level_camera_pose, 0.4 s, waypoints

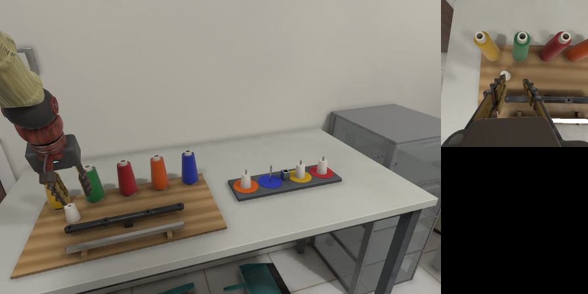R -385 392 574, -13 92 36, 94 -1 34, 42. Camera 506, -1 43 90, 100 2 0
R404598394487592536594499534042

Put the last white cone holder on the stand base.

R396601392486592535593500535042
